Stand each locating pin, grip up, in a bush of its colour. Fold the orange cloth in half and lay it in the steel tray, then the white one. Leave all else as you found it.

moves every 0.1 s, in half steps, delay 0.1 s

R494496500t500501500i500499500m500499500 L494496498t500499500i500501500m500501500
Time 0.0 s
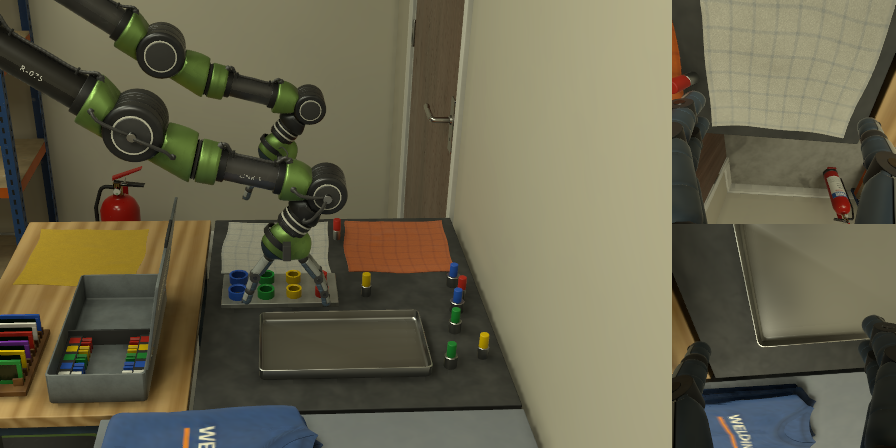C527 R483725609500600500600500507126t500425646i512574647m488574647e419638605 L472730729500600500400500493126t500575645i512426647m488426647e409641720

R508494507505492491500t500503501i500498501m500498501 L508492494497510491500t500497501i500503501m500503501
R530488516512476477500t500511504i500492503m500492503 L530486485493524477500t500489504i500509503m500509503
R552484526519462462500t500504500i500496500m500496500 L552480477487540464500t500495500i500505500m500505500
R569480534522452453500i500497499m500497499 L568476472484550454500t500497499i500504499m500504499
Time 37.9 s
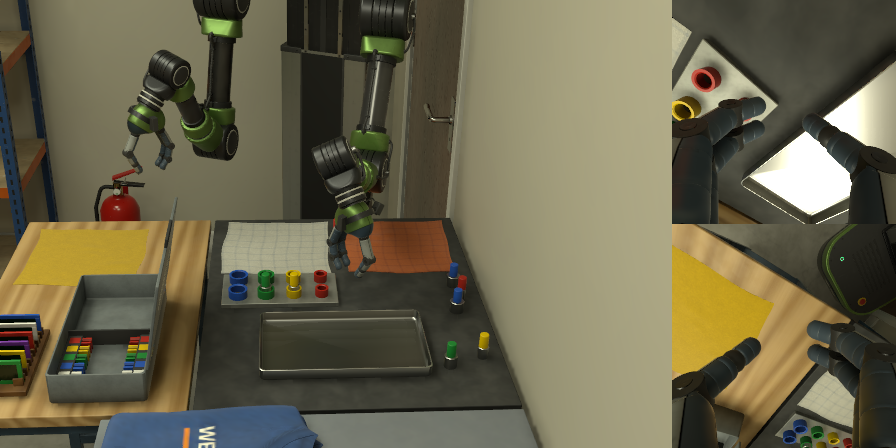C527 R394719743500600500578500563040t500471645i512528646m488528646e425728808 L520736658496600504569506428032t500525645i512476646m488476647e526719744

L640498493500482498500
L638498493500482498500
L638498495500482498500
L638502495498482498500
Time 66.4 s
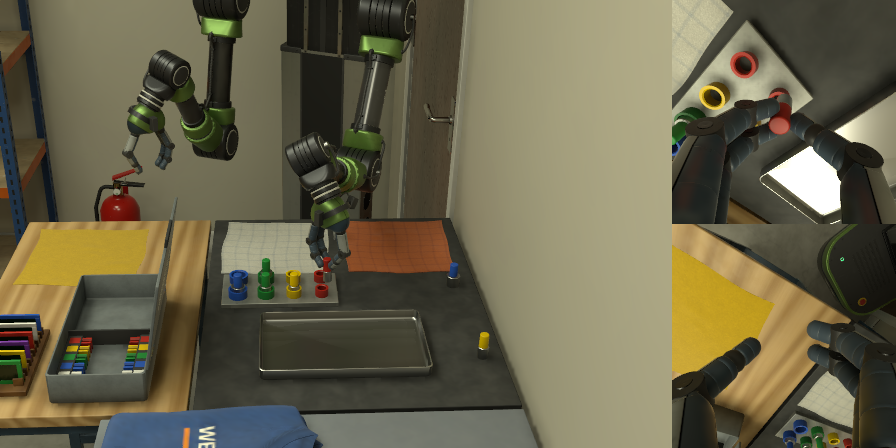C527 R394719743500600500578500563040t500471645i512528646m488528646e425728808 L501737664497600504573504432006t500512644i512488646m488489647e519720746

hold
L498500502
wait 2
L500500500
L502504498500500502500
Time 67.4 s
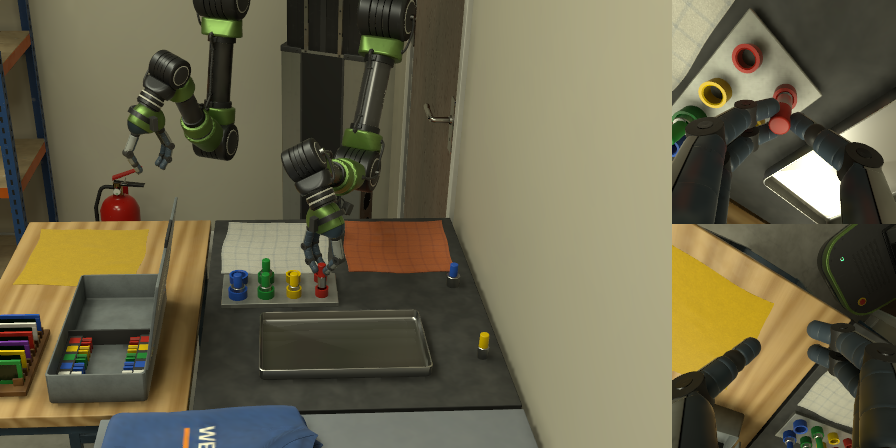C527 R394719743500600500578500563040t500471645i512528646m488528646e425728808 L499740663496600504573506431006t500512644i512488646m488489647e518720746

L500512502
L500510502
L500510502
L500512502
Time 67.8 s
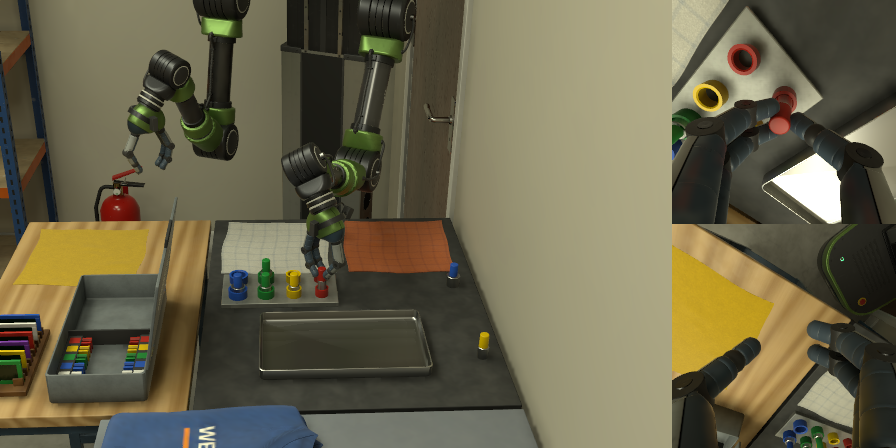C527 R394719743500600500578500563040t500471645i512528646m488528646e425728808 L499743663496600504572505431006t500512644i512488646m488489647e518720747

L500512502
L500512502
L500508502
hold
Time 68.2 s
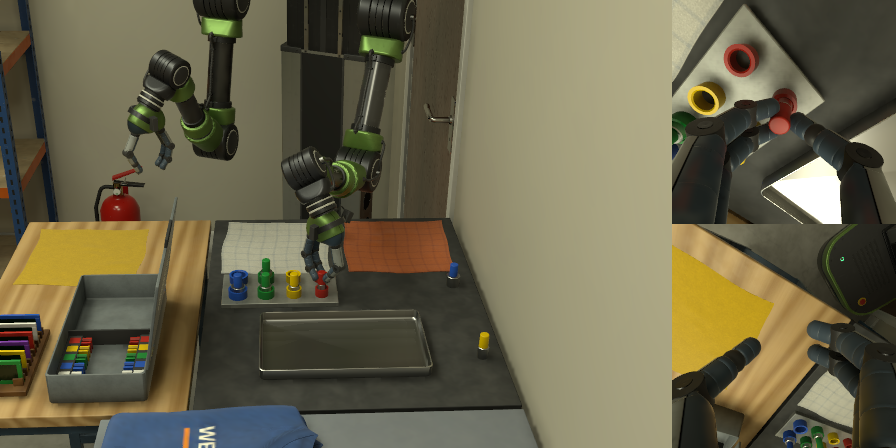C527 R394719743500600500578500563040t500471645i512528646m488528646e425728808 L499745663496600504573505431006t500512644i512488646m488489647e519720748

L500502502
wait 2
L500498502
hold
Lt500487495i500512495
hold
Lt500492497i500508497m500508497
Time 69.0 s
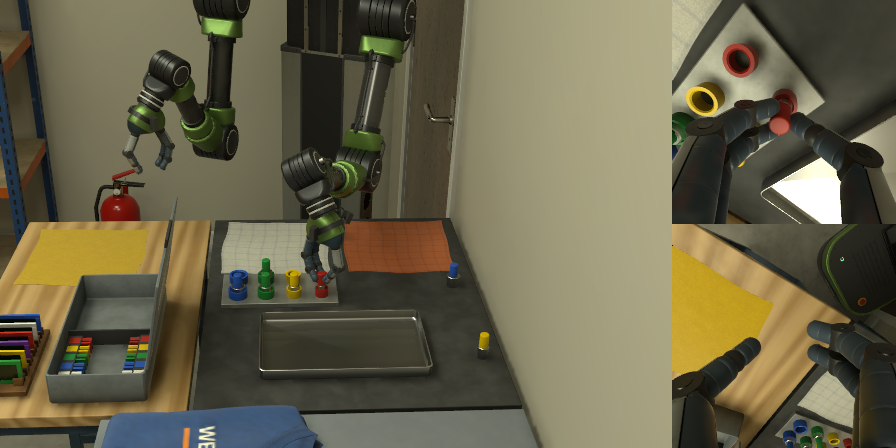C527 R394719743500600500578500563040t500471645i512528646m488528646e425728808 L499745663496600504573505431006t500512645i512488646m488490646e519721748

L502500502t500498499i500502499m500502499
L502502502t500501500i500499500m500499500
Lt500502500i500497500m500497500
Lt500503500i500496500m500496500
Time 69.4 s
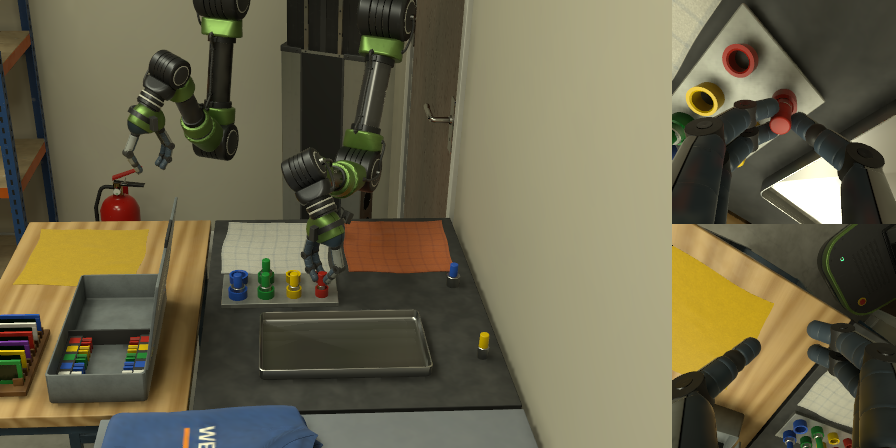C527 R394719743500600500578500563040t500471645i512528646m488528646e425728808 L499745663496600504572505431009t500514645i512487646m488489647e519721748

Lt500505500i500495500m500493500
Lt500509500i500492500m500490500
L500498502t500506500i500494500m500493500
hold
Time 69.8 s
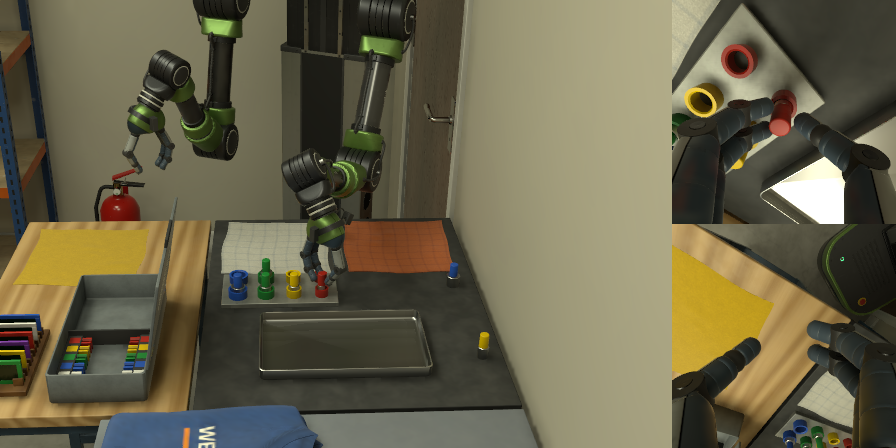C527 R394719743500600500578500563040t500471645i512528646m488528646e425728808 L500746663496600504573505431020t500519645i512482646m488482647e519721748

Lt500501500i500499500
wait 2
L500496502
hold
L500494502
L500490502
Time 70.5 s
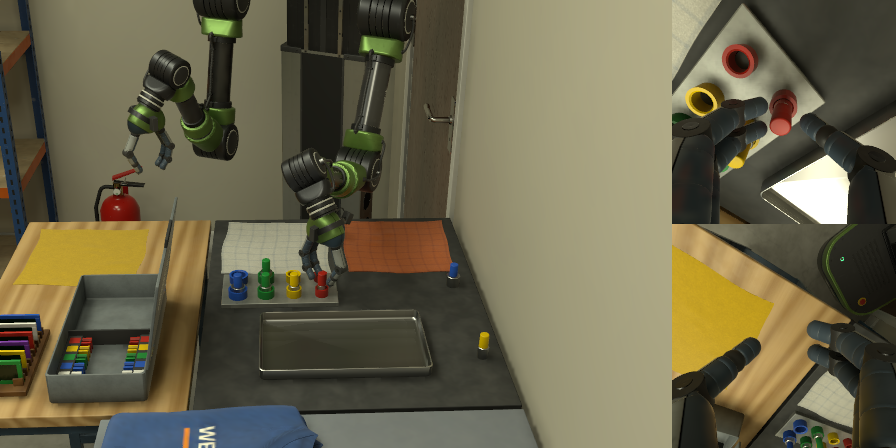C527 R394719743500600500578500563040t500471645i512528646m488528646e425728808 L499745663496600504573505431027t500523645i512478646m488478647e519721748

L502478502t500503500i500498500m500498500
L510458503
L529448507500498500500
L564456517500494500500
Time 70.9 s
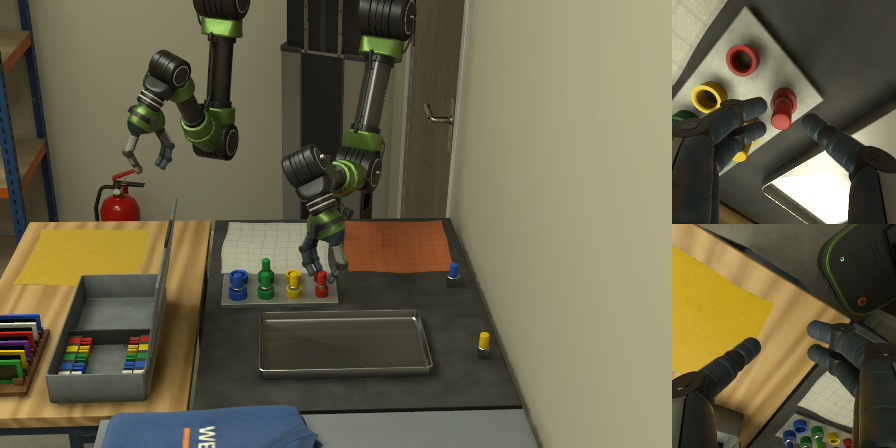C527 R394719743500600500578500563040t500471645i512528646m488528646e425728808 L500741664496600504573505431031t500525645i512477646m488477647e519720747

L599476525500490500500
L622490531500488500500
L630496534500488500500
L630498534500490500500
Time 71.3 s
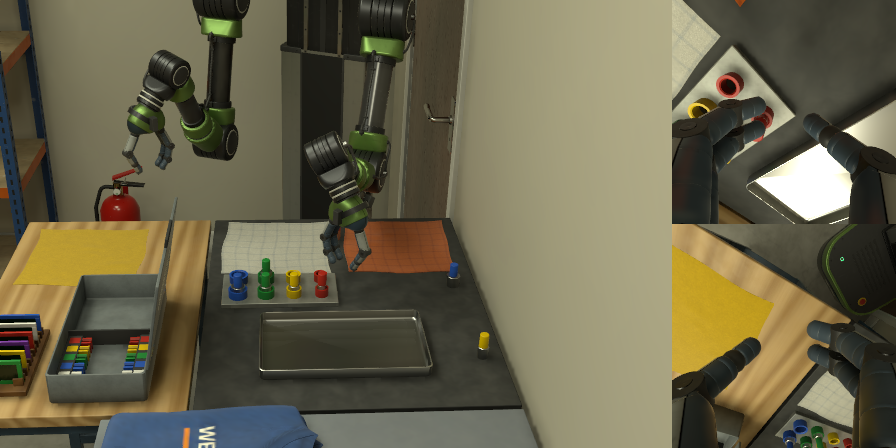C527 R394719743500600500578500563040t500471645i512528646m488528646e425728808 L514737667496600503576505435032t500525645i512476646m488476647e524722749

L630500534500490498500
L630500534500488498500
L632498534500488498500
L632498534500488498500
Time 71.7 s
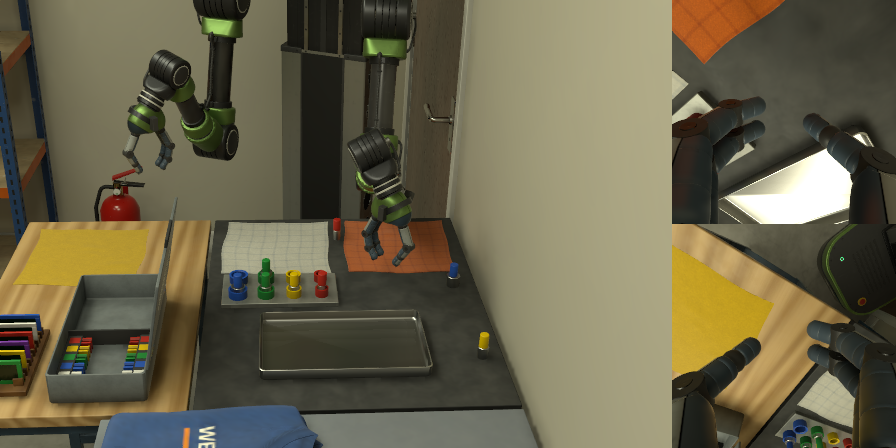C527 R394719743500600500578500563040t500471645i512528646m488528646e425728808 L539737673495600503580505441032t500525645i512476646m488476647e533725756

L630500534500488498500
L626504535500490498500
L616510532500492500500
L597514526
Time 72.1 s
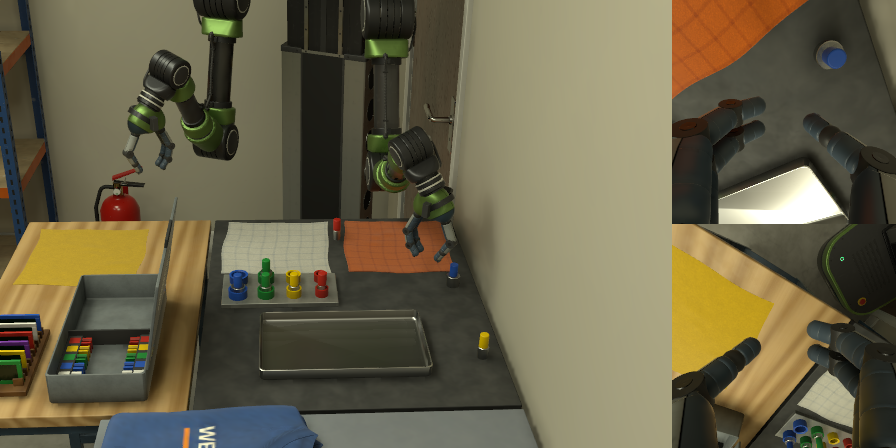C527 R394719743500600500578500563040t500471645i512528646m488528646e425728808 L561737678495600502584505446032t500525645i512476646m488476647e539726759

L571516521
L540512512
hold
hold
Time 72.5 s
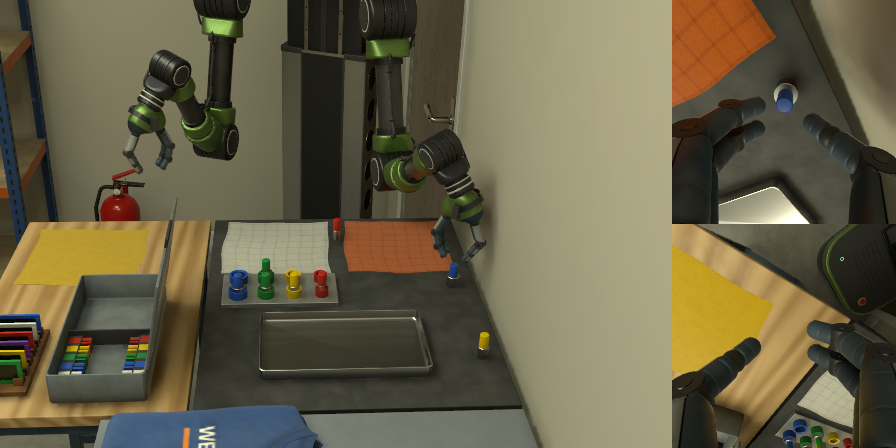C527 R394719743500600500578500563040t500471645i512528646m488528646e425728808 L573740681495600502585506447032t500525645i512476646m488476647e541726761

hold
L498514502500498498500t500499500i500501500m500502500
L500530504
L500540504t500494499i500505499m500505499
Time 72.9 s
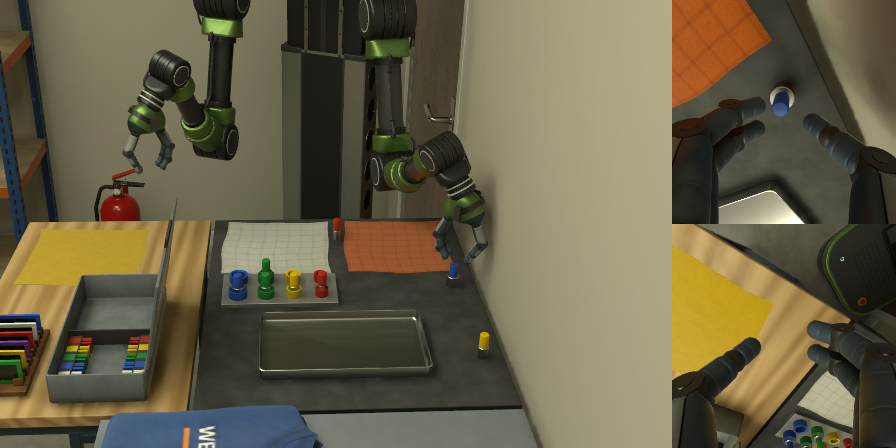C527 R394719743500600500578500563040t500471645i512528646m488528646e425728808 L573741681496600502585505447031t500525645i512476646m488477647e541726761

L500538504t500496500i500505500m500505500
L498528504502500500500m500505500
Lt500497501i500504501m500504501
Lt500497501i500504500m500505500
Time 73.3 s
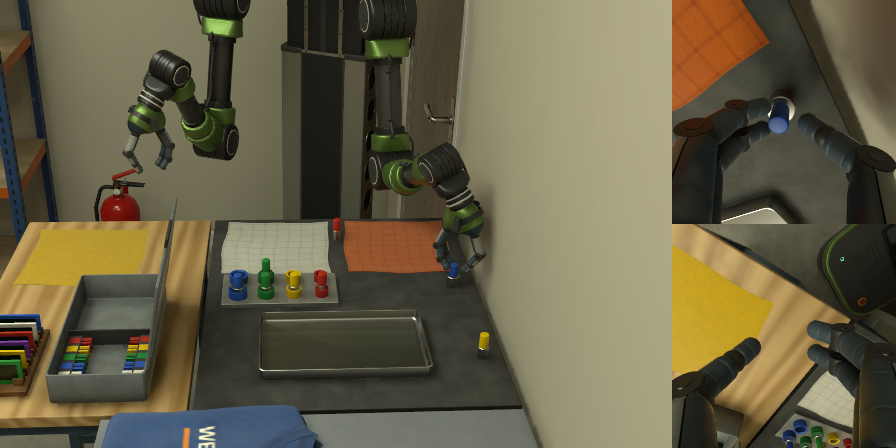C527 R394719743500600500578500563040t500471645i512528646m488528646e425728808 L573748681496600503585505448021t500521645i512481647m488483647e540727764

L500500502t500496500i500505500m500505500
Lt500495500i500505500m500506500
Lt500495500i500505500m500500499
Lt500495500i500505500m500499500
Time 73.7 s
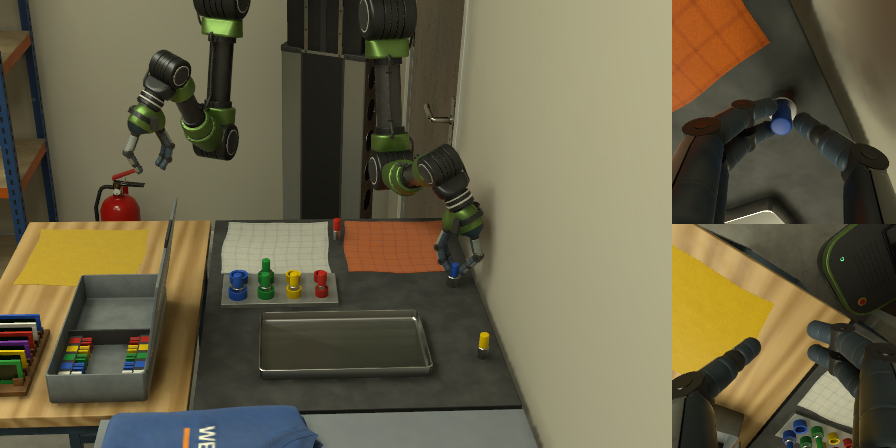C527 R394719743500600500578500563040t500471645i512528646m488528646e425728808 L573748681496600503585505448013t500516645i512486647m488487647e540727764

Lt500498500i500505500
Lt500498499i500502499m500504499
Lt500493497i500506497m500509497
Lt500487494i500510495m500513495
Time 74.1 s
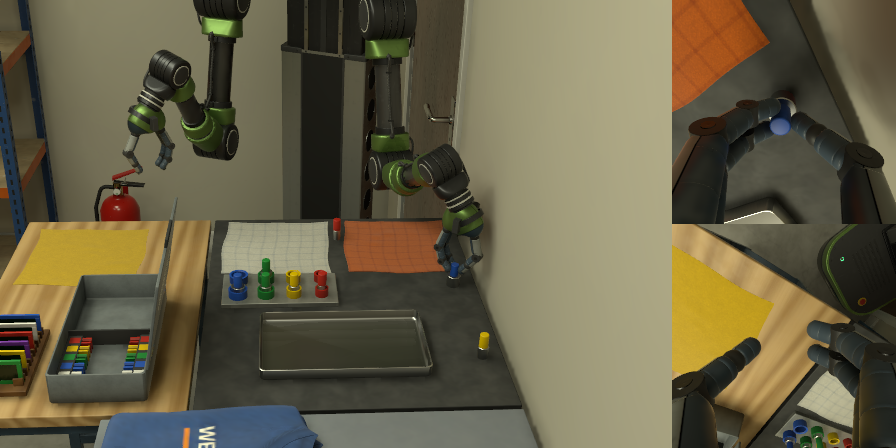C527 R394719743500600500578500563040t500471645i512528646m488528646e425728808 L573748681496600503585505448009t500514645i512489647m488486647e540727764

L500494502t500488495i500509496m500510496
L500468502t500491496i500506497m500508497
L498436502
L490402501
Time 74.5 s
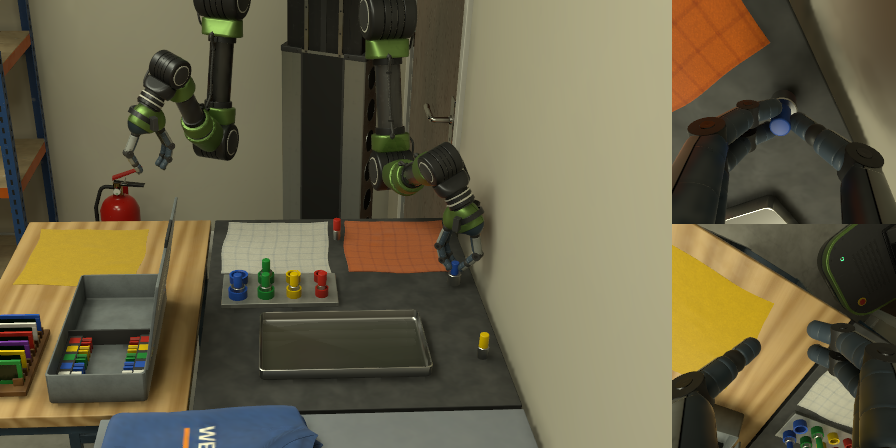C527 R394719743500600500578500563040t500471645i512528646m488528646e425728808 L573746681496600503585505448007t500513645i512489646m488487646e540727764

L476384503t500491496i500507497
L441398498500504500500t500489496i500508497m500510496
L405426498500510500500t500488495i500509497m500511496
L375460495500512500500i500510496m500512495
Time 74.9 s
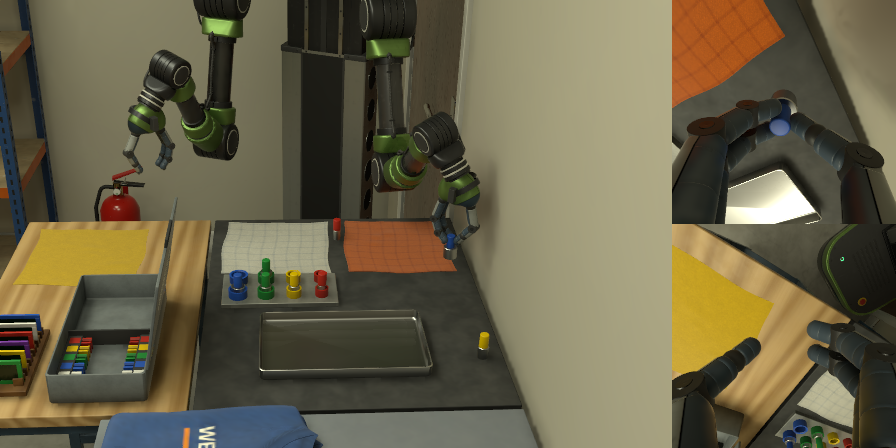C527 R394719743500600500578500563040t500471645i512528646m488528646e425728808 L567728681496600503585505447007t500512645i512489646m488487646e541725756

L361480495500514500500
L357492495500514500500
L357498495500514502500
L359498495500512502500
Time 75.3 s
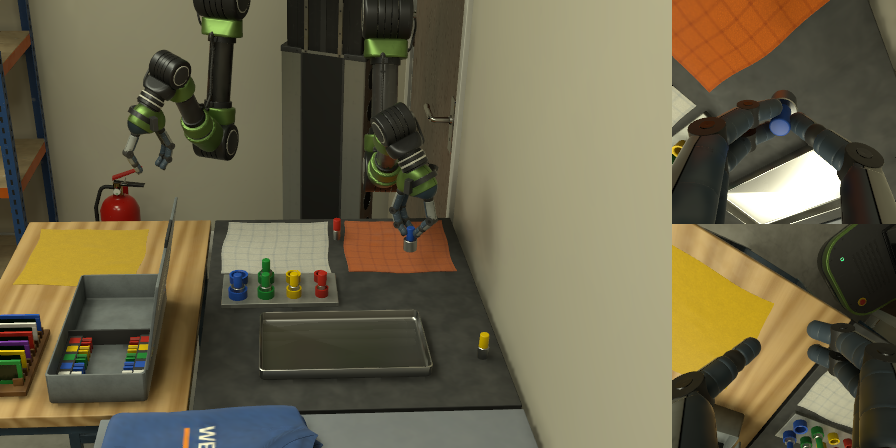C527 R394719743500600500578500563040t500471645i512528646m488528646e425728808 L544725680497600503580504440007t500512645i512490646m488487646e534725754

L359498495500512502500
L359498495500514502500
L357498495498514500500
L357498495498514500500
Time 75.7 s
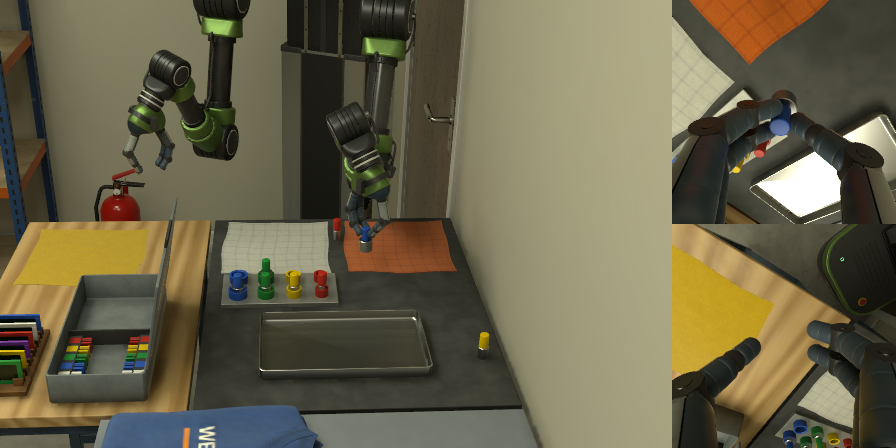C527 R394719743500600500578500563040t500471645i512528646m488528646e425728808 L517725678497600503574504433007t500512645i512490646m488487646e524723753

L359498495498514500500
L359498495498514502500
L359498495498514502500
L359498495500512502500
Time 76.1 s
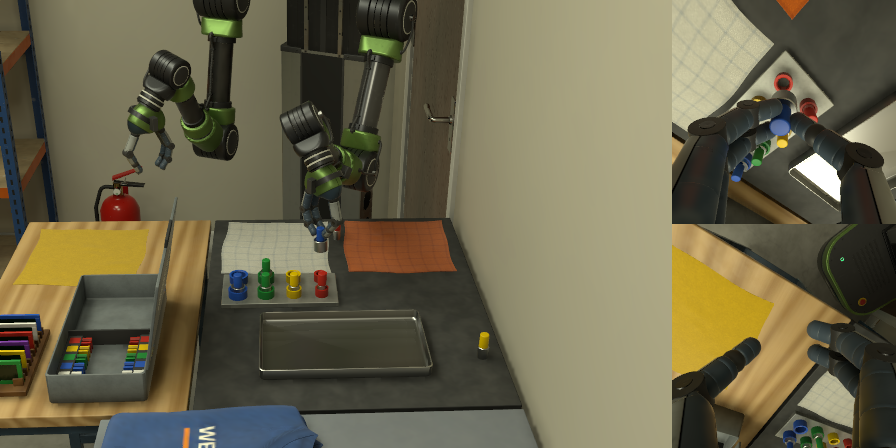C527 R394719743500600500578500563040t500471645i512528646m488528646e425728808 L492725677498600502569503427007t500512645i512490646m488487646e514720750

L359498495500512502500
L358498493502512502500
L360504493500512502500
L375528495500512502500
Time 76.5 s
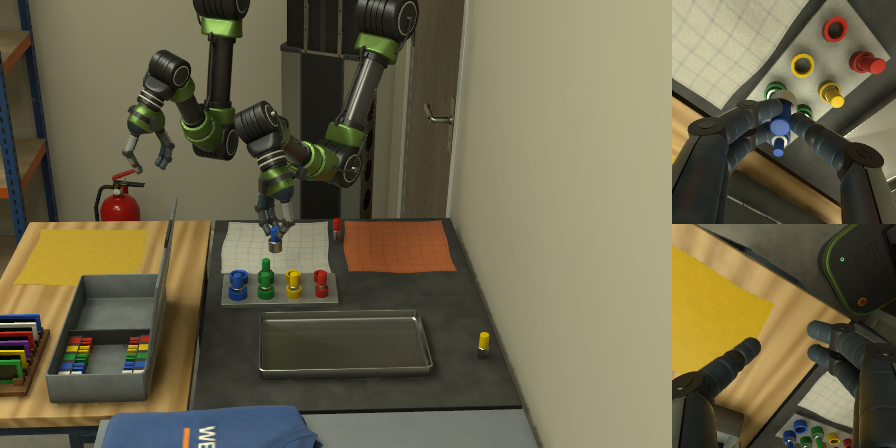C527 R394719743500600500578500563040t500471645i512528646m488528646e425728808 L468726676498600504563504423007t500512645i512490646m488487646e502715746

L397554497500510502500
L436568499
L470566499
L492546501
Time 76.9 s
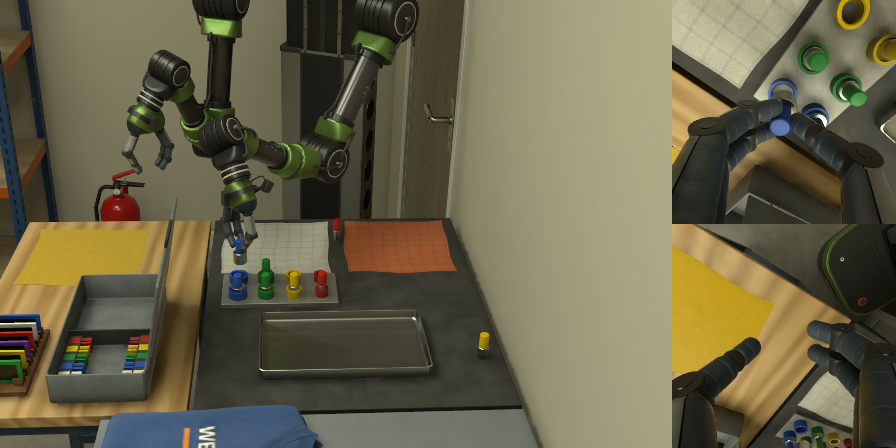C527 R394719743500600500578500563040t500471645i512528646m488528646e425728808 L454736675498600504560505420007t500512645i512490646m488487646e498713746

hold
hold
hold
hold
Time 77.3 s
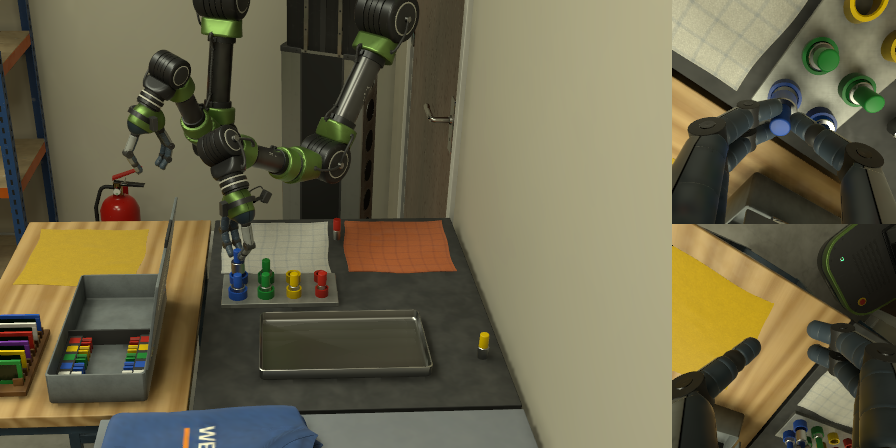C527 R394719743500600500578500563040t500471645i512528646m488528646e425728808 L453739675497600504560505420007t500512645i512490646m488487646e498714747

hold
hold
L504498502
L504498500
L504498500
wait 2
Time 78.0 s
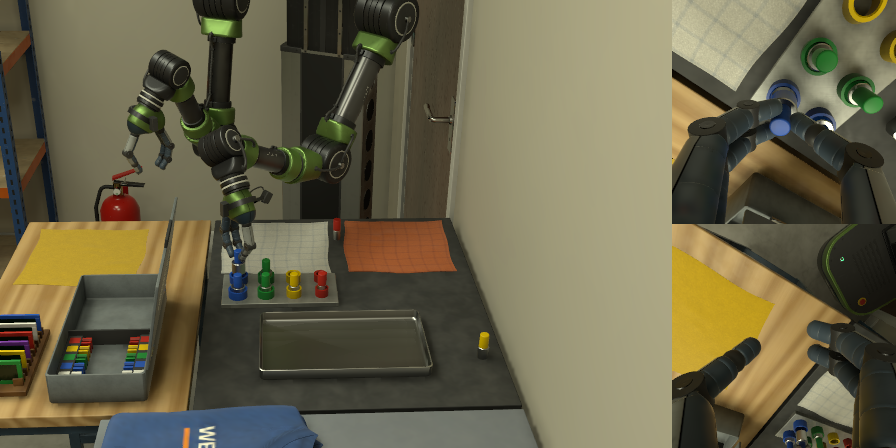C527 R394719743500600500578500563040t500471645i512528646m488528646e425728808 L454739675497600504560505420007t500512645i512490646m488487646e499714747

hold
L502502504
L500506504500500502500
L500510504
L500510502
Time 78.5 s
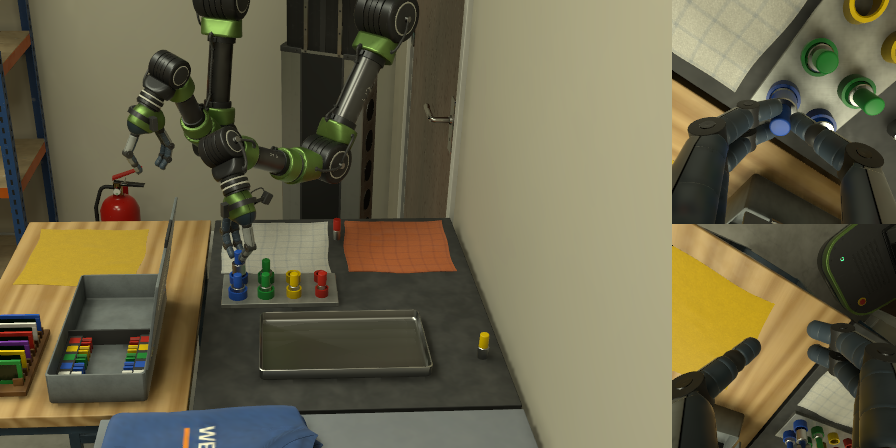C527 R394719743500600500578500563040t500471645i512528646m488528646e425728808 L454740675497600504560505420007t500512645i512490646m488487646e499714747

L502510502
L502510502
L502510502
L500510502
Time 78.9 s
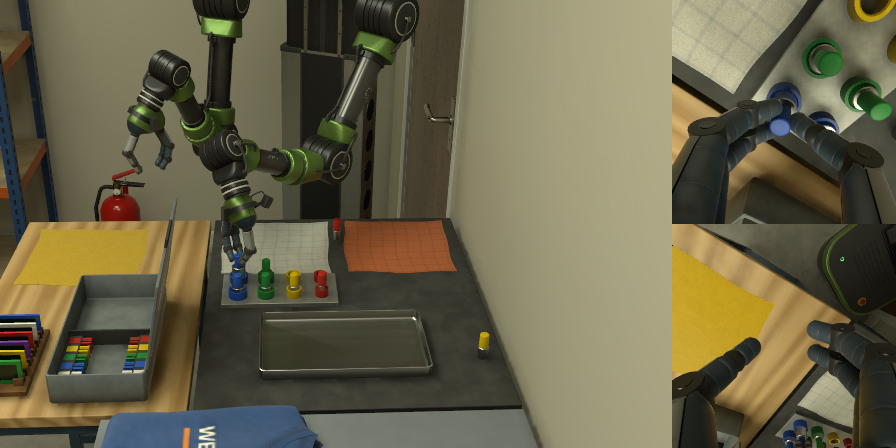C527 R394719743500600500578500563040t500471645i512528646m488528646e425728808 L454742675497600504560505420007t500512645i512490646m488487646e499715748

L500510502
L500510502
L502512502
L502510502
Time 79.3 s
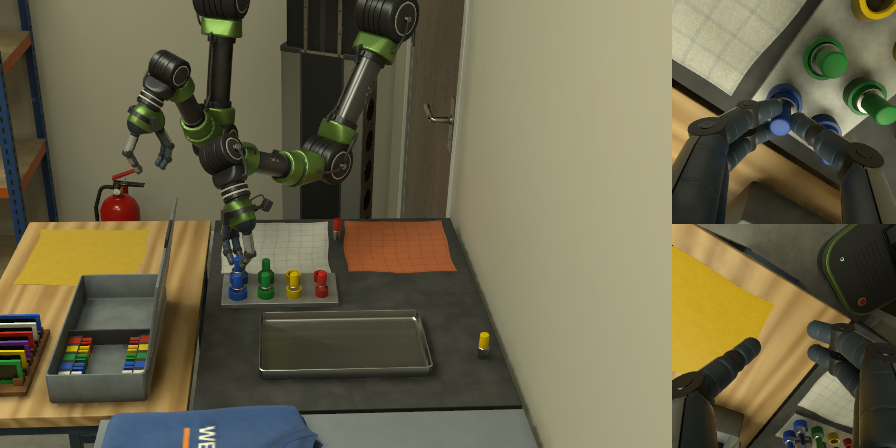C527 R394719743500600500578500563040t500471645i512528646m488528646e425728808 L454744675497600504560505420007t500512645i512490646m488487646e500715748

L502506502
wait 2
L502502502t500494498i500504499m500507498
Lt500499500i500500501m500500501
L502500502t500502500i500498500m500498500
Lt500503500i500497500m500497500
Lt500504499i500496499m500496499
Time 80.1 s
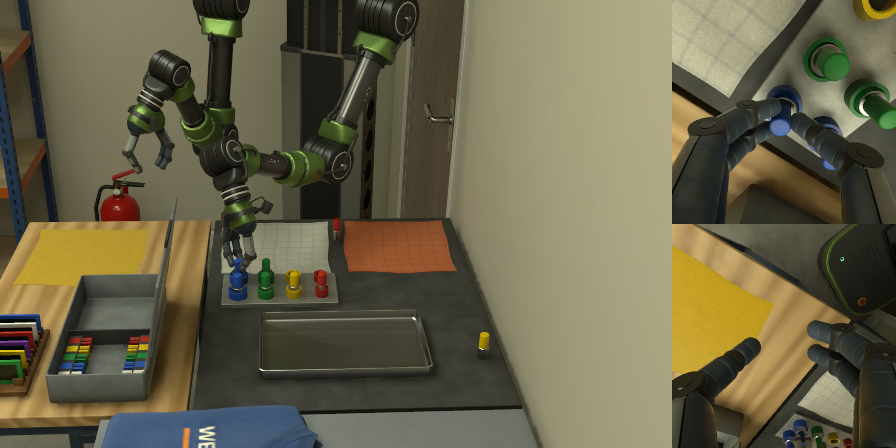C527 R394719743500600500578500563040t500471645i512528646m488528646e425728808 L454745675496600504560505420010t500514645i512488646m488486647e500715749

Lt500508500i500491500m500493500
Li500491500m500493500
Lt500505501m500496500
Lm500498500
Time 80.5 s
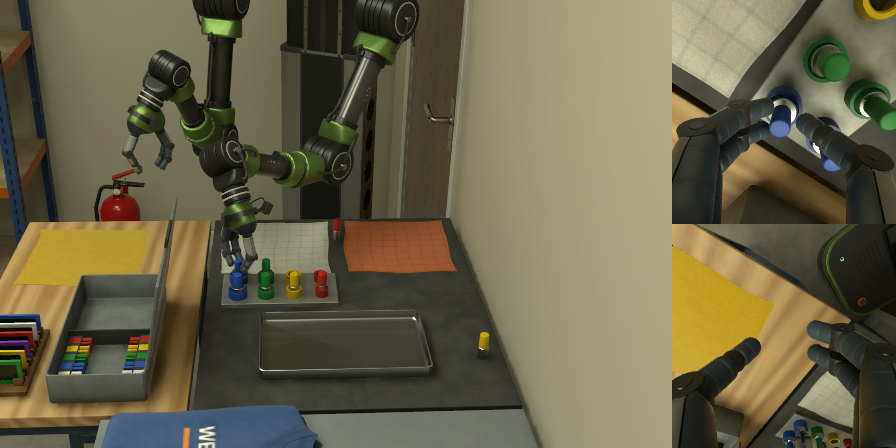C527 R394719743500600500578500563040t500471645i512528646m488528646e425728808 L454745675497600504560505420023t500521645i512481646m488480647e500715749

hold
Lt500501500
hold
L500496500
hold
L502492502
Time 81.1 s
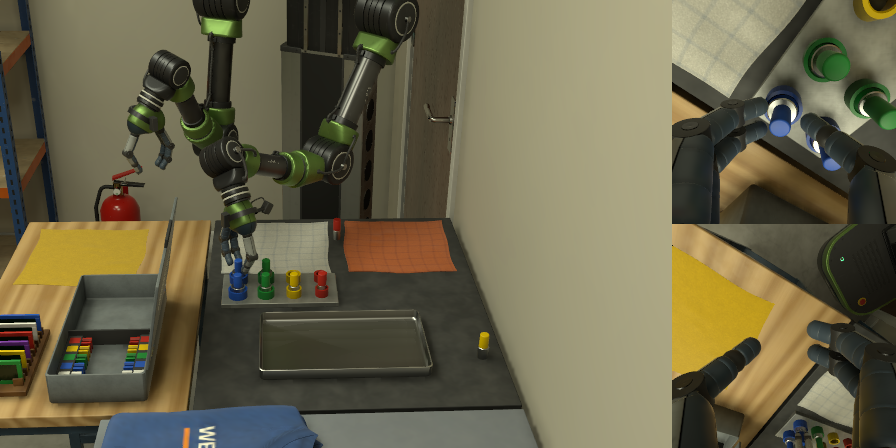C527 R394719743500600500578500563040t500471645i512528646m488528646e425728808 L454745675497600504560505420028t500523645i512478646m488478647e500715749

L502488502
L506472499t500502500i500498500m500498500
L513452495
L540448484500498500500
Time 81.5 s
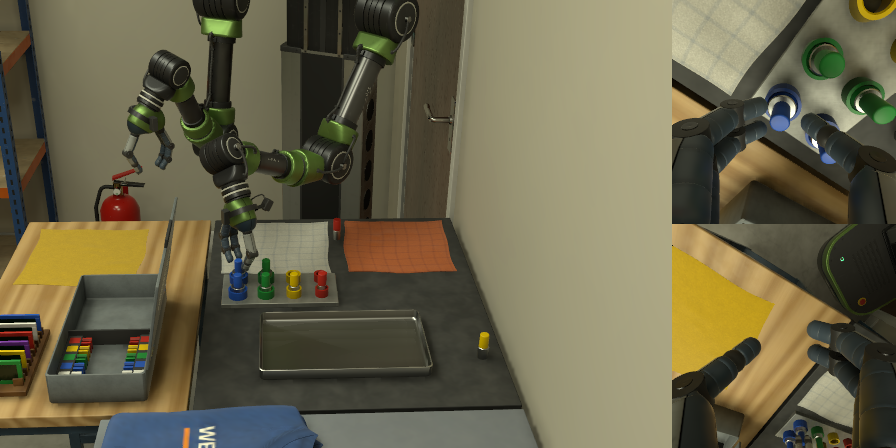C527 R394719743500600500578500563040t500471645i512528646m488528646e425728808 L455741675497600504560505420030t500525645i512477646m488477647e500715748

L577462466500494500500
L607480450500492500500
L625494442500490500500
L628496440500490500500
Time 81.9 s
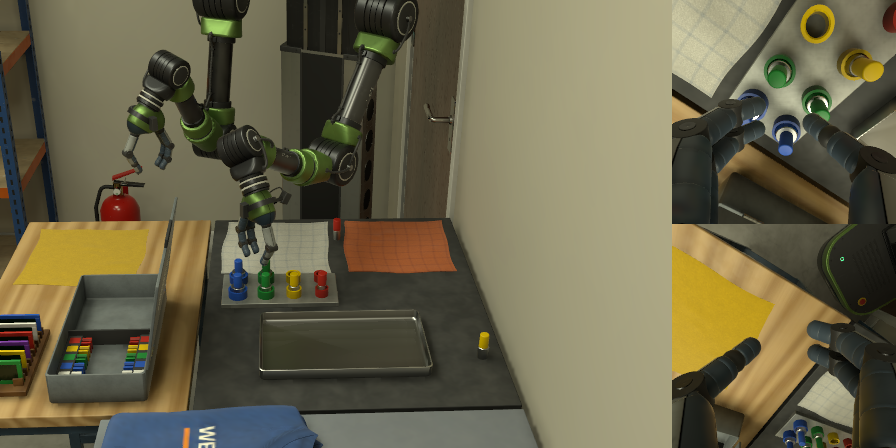C527 R394719743500600500578500563040t500471645i512528646m488528646e425728808 L467737669496600504562505422032t500525645i512476646m488476647e503715745

L630498440500490498500
L628498440500490498500
L628498442500490498500
L628498442498490500500
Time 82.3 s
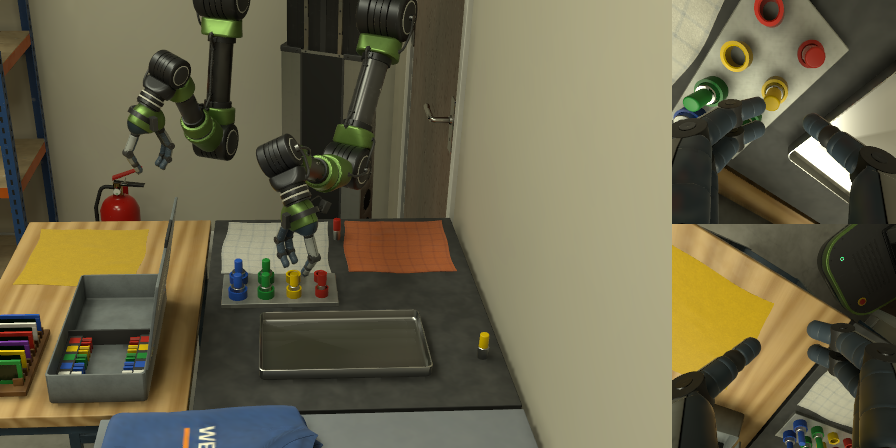C527 R394719743500600500578500563040t500471645i512528646m488528646e425728808 L489736658496600504567506426032t500525645i512476646m488476647e511715741

L628498442498490500500
L628498440498490500500
L628498440500490498500
L628498440500490498500
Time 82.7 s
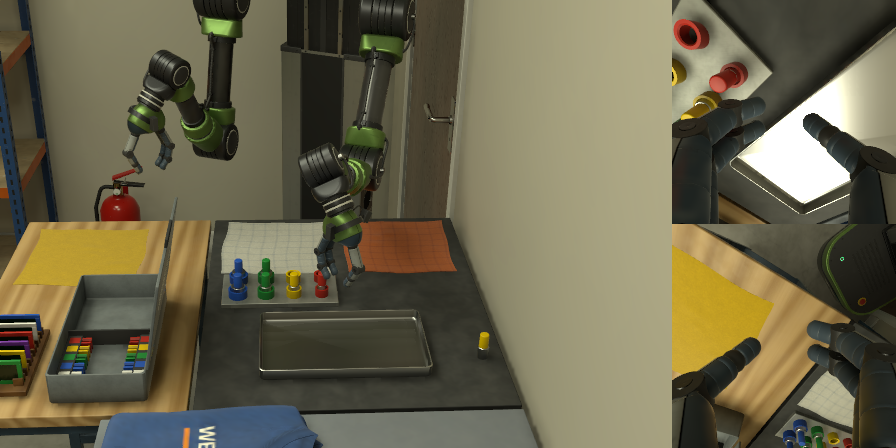C527 R394719743500600500578500563040t500471645i512528646m488528646e425728808 L513736646496600504572506431032t500525645i512476646m488476647e522713734

L628498442500490498500
L628498442498488500500
L628498442498490500500
L628498440498490498500
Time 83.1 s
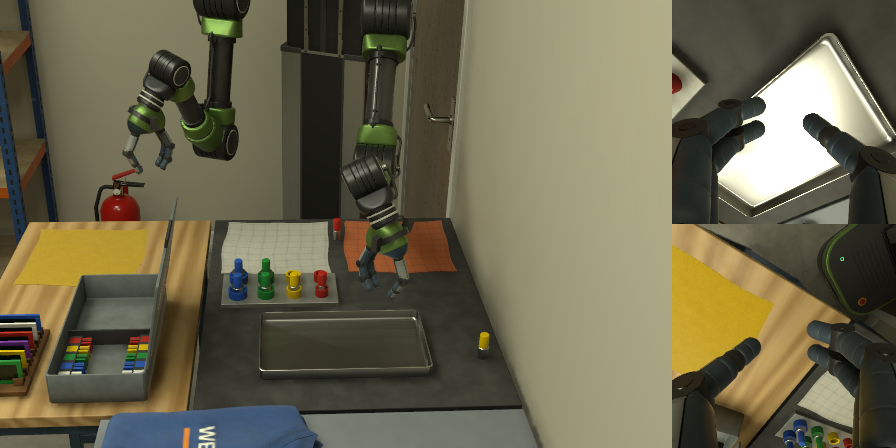C527 R394719743500600500578500563040t500471645i512528646m488528646e425728808 L533737637496600504575506435032t500525645i512476646m488476647e528710728

L626496440498490498500
L626496440498490498500
L627496442498490500500
L627498442498490500500
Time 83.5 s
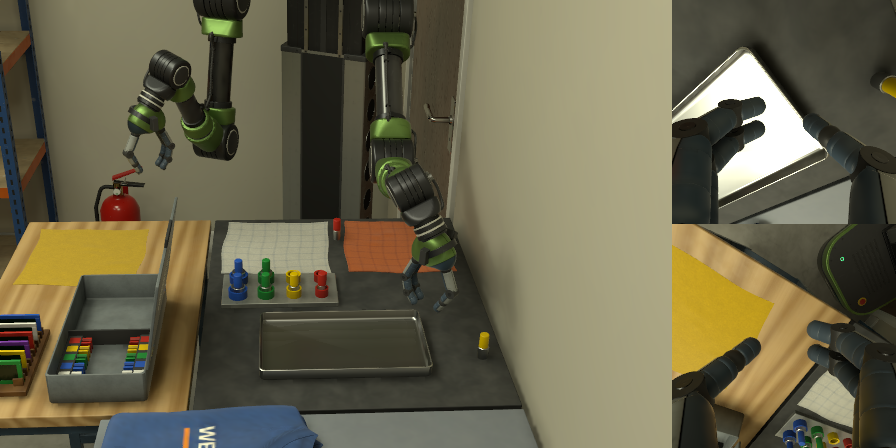C527 R394719743500600500578500563040t500471645i512528646m488528646e425728808 L557737625496600504580506440032t500525645i512476646m488476647e539700717

L623502443498490498500
L609508450
L588514460498496498500
L558514476
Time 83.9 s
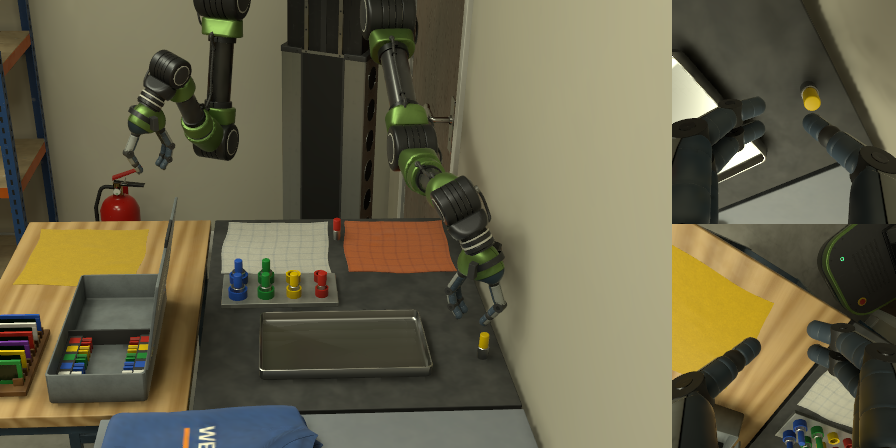C527 R394719743500600500578500563040t500471645i512528646m488528646e425728808 L577738615496600504582506443032t500525645i512476646m488476647e549687709

L529508489
L510502497
hold
hold
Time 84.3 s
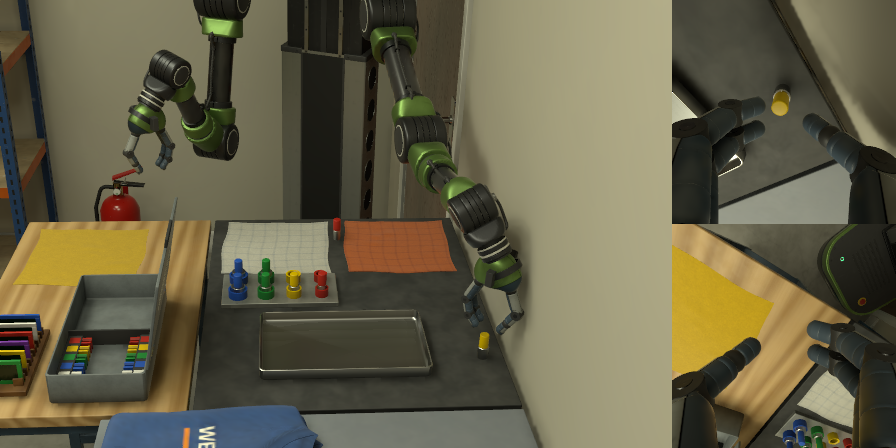C527 R394719743500600500578500563040t500471645i512528646m488528646e425728808 L581740613496600503582505444032t500525645i512476646m488476647e551683707

L498498502500500500500
hold
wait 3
L498496504
L498506504t500499500m500501500
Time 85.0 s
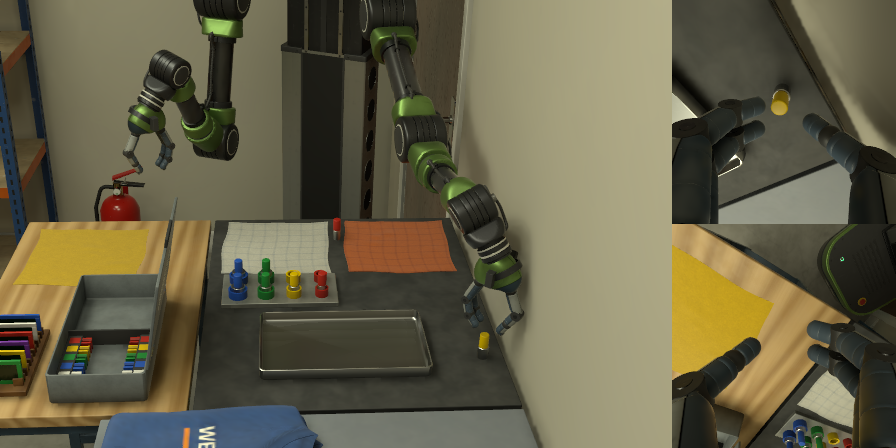C527 R394719743500600500578500563040t500471645i512528646m488528646e425728808 L581740613496600503582505444032t500525645i512476646m488476647e551683707

L499522506t500494499i500504500m500505499
L497534506t500496500m500505500
L497540506t500496500i500504500m500505500
L497532506t500497500i500504500m500504500
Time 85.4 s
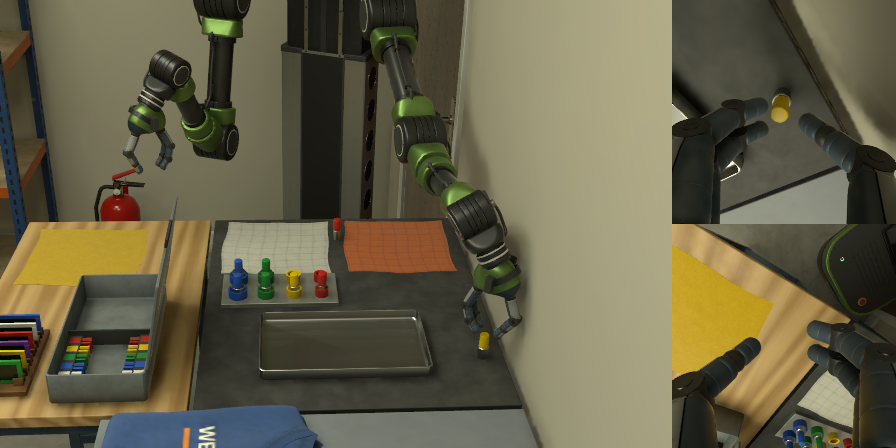C527 R394719743500600500578500563040t500471645i512528646m488528646e425728808 L580745614496600503582505444024t500521645i512479646m488481646e551683707

L498520504t500496500i500504500m500504500
Lt500496500i500504500m500505500
Lt500496500i500504500
Lt500496500i500504500m500505500
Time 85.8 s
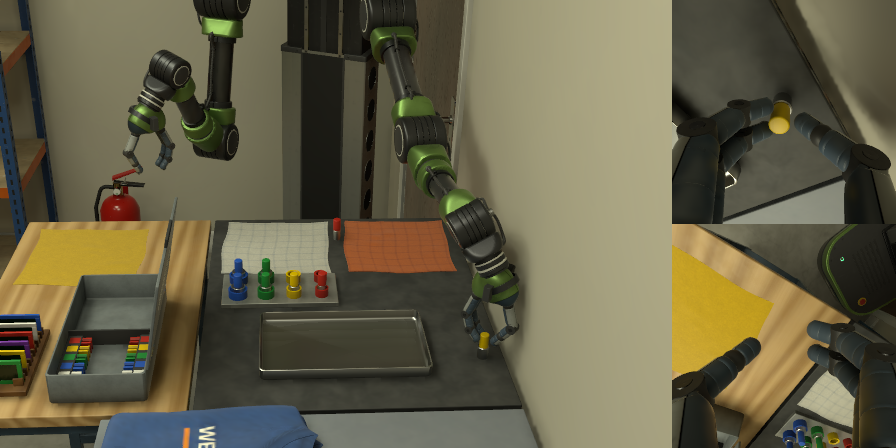C527 R394719743500600500578500563040t500471645i512528646m488528646e425728808 L580748614496600503582505444016t500517645i512483646m488485646e551683707

Lt500496500i500504500m500505500
Lt500496500i500504500m500505500
Lt500501500i500504500m500499500
Lt500498499i500502499m500503499
Lt500492497i500505498m500507497
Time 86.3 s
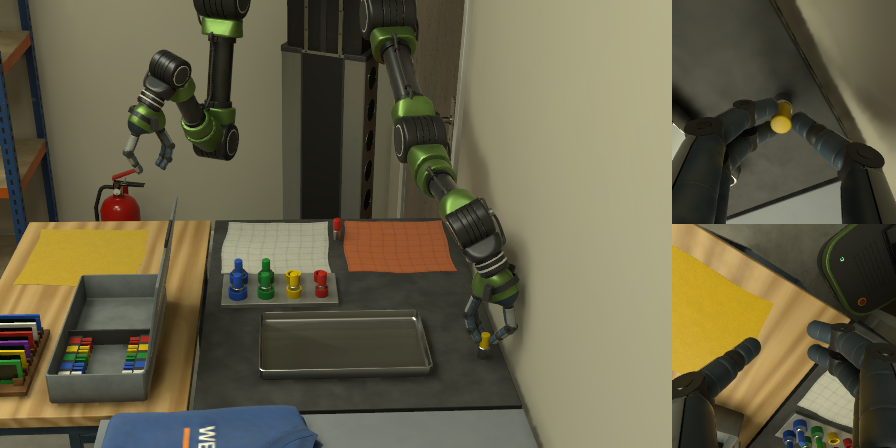C527 R394719743500600500578500563040t500471645i512528646m488528646e425728808 L580748614496600503582505444011t500515646i512487647m488487647e551683707

L497498506t500489495i500506497m500509496
Lt500490496m500508497
Li500507497m500508497
hold
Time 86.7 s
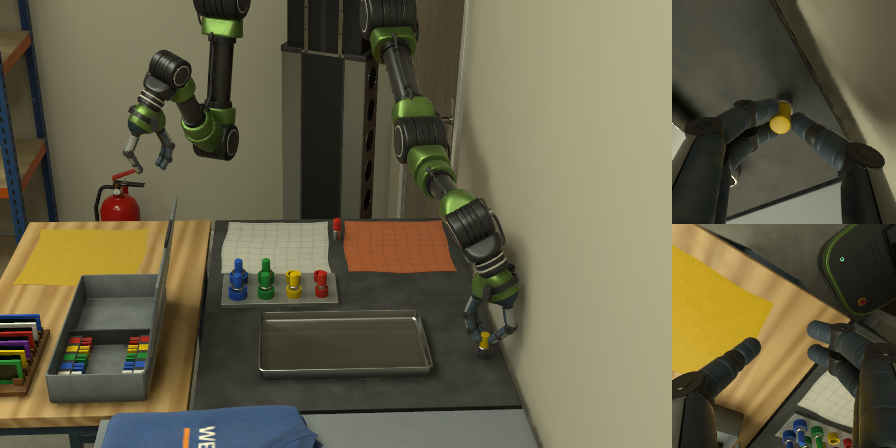C527 R394719743500600500578500563040t500471645i512528646m488528646e425728808 L580748614496600503582505444007t500513644i512487646m488489646e551684707

hold
L495470507
L487446513
L464436536500504500500
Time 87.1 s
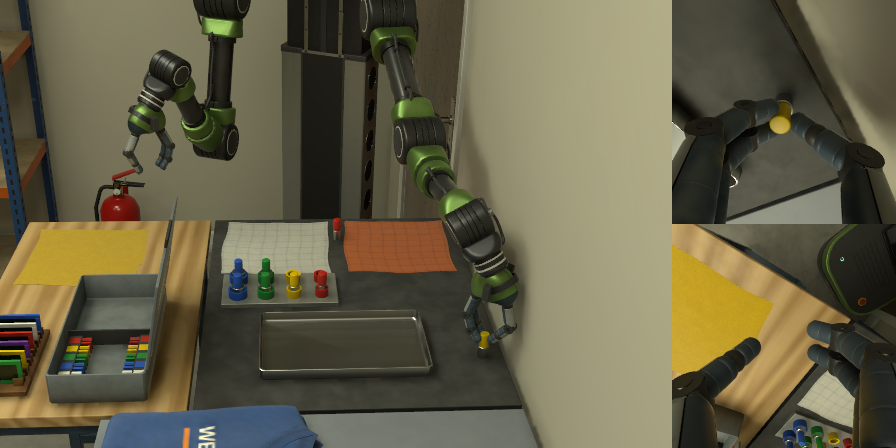C527 R394719743500600500578500563040t500471645i512528646m488528646e425728808 L580747614496600503582505444007t500513644i512487646m488489646e550684707

L438444563500506500500
L419464585500510500500t500490496i500509497m500510496
L408478594500510500500t500489496m500511496
L406490599502510500500t500487495i500511496
